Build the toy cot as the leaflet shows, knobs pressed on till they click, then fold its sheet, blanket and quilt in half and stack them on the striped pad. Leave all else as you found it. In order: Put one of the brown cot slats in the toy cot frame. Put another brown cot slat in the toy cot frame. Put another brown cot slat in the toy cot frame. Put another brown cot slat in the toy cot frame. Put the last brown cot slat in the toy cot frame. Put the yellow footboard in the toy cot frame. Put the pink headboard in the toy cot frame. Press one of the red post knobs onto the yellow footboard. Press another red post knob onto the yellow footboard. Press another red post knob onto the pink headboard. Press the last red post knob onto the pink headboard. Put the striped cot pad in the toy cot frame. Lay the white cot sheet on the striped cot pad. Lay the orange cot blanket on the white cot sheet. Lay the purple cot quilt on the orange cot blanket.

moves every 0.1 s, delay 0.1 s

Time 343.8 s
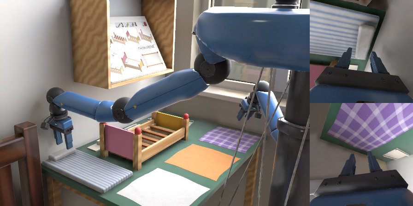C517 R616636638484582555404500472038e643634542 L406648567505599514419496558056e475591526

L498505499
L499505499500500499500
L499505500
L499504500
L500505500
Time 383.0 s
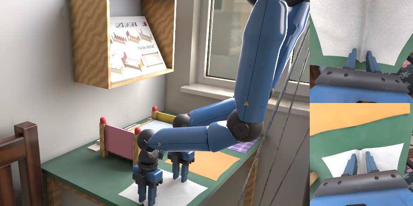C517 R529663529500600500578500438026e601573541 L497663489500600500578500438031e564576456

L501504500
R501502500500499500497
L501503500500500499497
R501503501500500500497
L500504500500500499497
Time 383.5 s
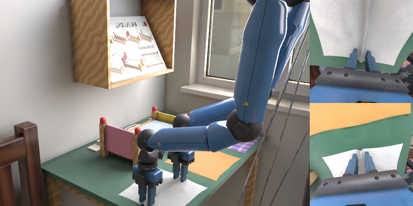C517 R529663529500600500579500438021e601573541 L497663489500600500579500438024e564576456

R501503501500500500497
L501503499500500500497
R500503501500500499497
L501504499500500499497
R501502500500500500497
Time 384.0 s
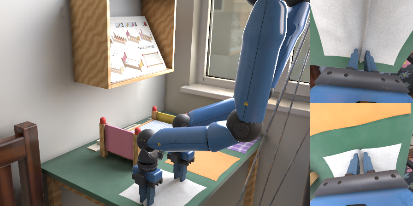C517 R529663529500600500578500438016e601573541 L497663489500600500578500438019e564576456

L501504499500500500497
R501503500500500500497 L501503499
L501503499500500499497
R501503500500500500497
L500503500500500500497
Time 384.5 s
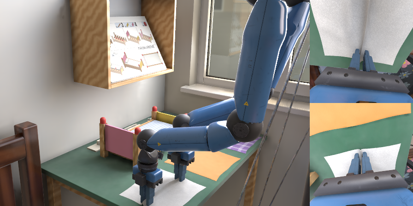C517 R529663529500600500578500438007e601573541 L497663489500600500578500438015e564576456

R501503501500500500497
L501504500500500499497
hold
L501503499500500500497
hold
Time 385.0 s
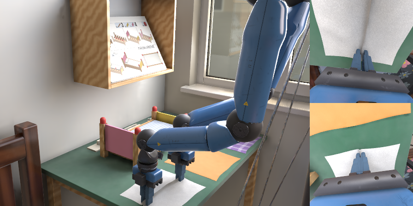C517 R529663529500600500578500438002e601573541 L497663489500600500578500438005e564576456

L501503500500500499497
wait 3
R501502501
L501503499500500500508
hold
R501503501
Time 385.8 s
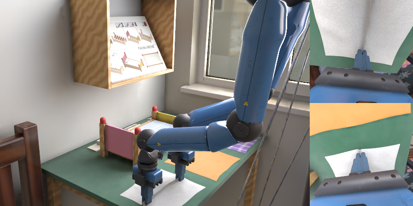C517 R529663529500600500578500438002e601573541 L497663489500600500578500438002e564576456

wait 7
R501502501
hold
hold
L501504500500500499490
hold
hold
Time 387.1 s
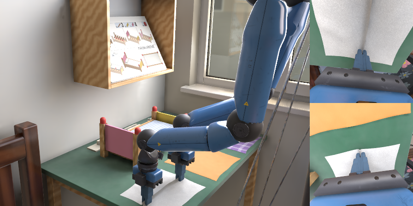C517 R529663529499600500578500438002e601573541 L497663489500600500579500438002e564576456

hold
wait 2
R501500501 L501501499
R501497501 L501498499
R500492500 L500493500
R500488500 L500488500
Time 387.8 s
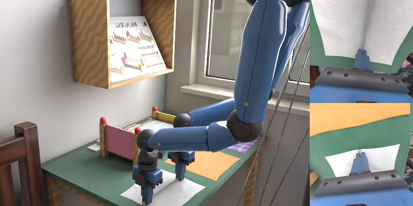C517 R529662529500600500578500438002e602573541 L497662489501600500578500438002e565577456

R501485500 L501485500
R501484500 L500483500
R500483500 L500483500
R500483500 L500483500500499500500
R500483500501499500500 L500483500
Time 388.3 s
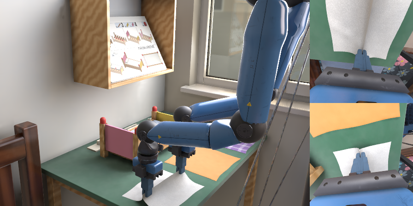C517 R529652529500600500578500438002e606574541 L498653489500600500579500438002e567576454

R500483501 L500483501500500501500
R501483501501500501500 L500483501501500501500
R501483502501500501500 L501483501501500501500
R501483502502500501500 L501483502501500502500
R501483502502500502500 L501483502502500502500
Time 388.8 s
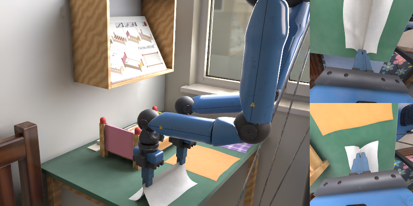C517 R529644530498600502579503439002e609575542 L498644490498600502579502439002e570576453

R501484502502500502500 L501483502502500502500
R501484502502500502500 L500483502502500502500
R500484502 L501485502501500502500
R500486502501500501500 L501486501501499502500
R501489501501500501500 L500488501
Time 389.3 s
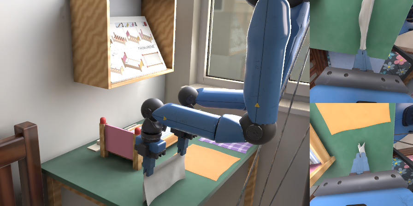C517 R529635531494600505579507439002e612575542 L498635491494600505579507439002e573576452

R501491500501499501500 L500491501501500501500
R500493501501500501500 L500494501
R500495501501500501500 L500495501501500501500
hold
hold
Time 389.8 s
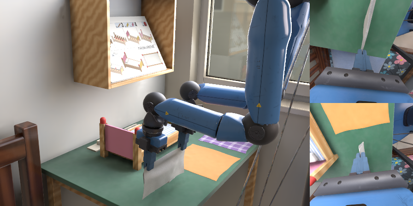C517 R530630532492599507579510439002e613575542 L498631492492600506579510439002e574576451

hold
hold
hold
hold
hold
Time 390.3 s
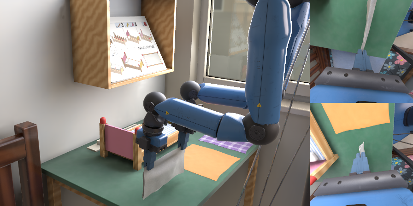C517 R529631532492599507579510439002e613575542 L498631492493600506579510439002e574576451

hold
hold
hold
hold
hold
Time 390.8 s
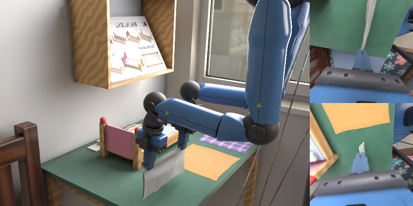C517 R529631532492599507579510439002e613575542 L498631492492600506579510439002e574576451

hold
hold
hold
hold
hold
